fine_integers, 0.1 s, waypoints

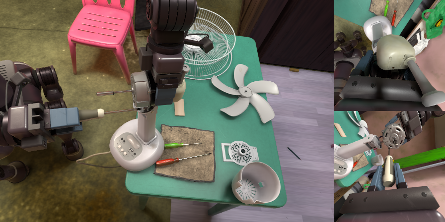R 529 324 1031, 20 98 -5, 16 1 99, 25. L 532 517 1054, 20 -14 -97, 96 -19 22, 74. Camera 788 368 1447, -42 30 -86, 43 90 10
52943,32397,103074,4061,22130,21437,2494,53161,51710,105364,22532,18274,920,7434

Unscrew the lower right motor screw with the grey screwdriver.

52704,32405,102741,13888,22802,24177,0,53120,51528,105525,22439,18108,542,6500
